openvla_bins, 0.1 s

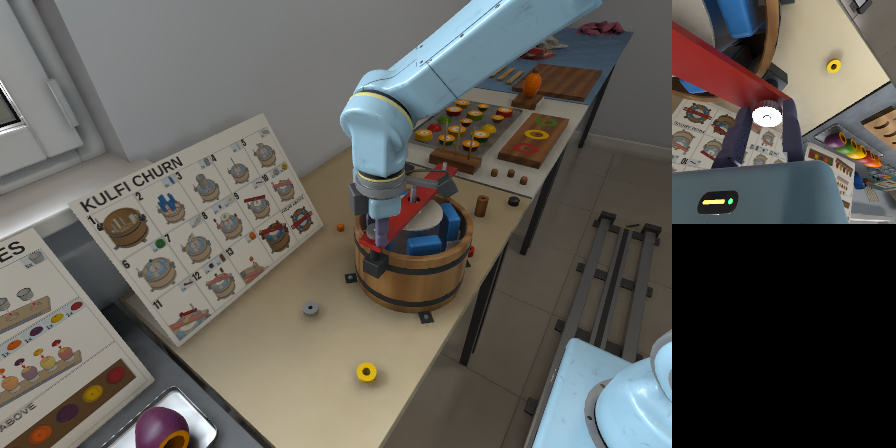R 68 19 556, 7 78 62, 22 59 -77, 36. Base. Camera 564, -6 -78 -62

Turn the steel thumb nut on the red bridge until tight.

130 127 129 125 97 104 128 128 128 128
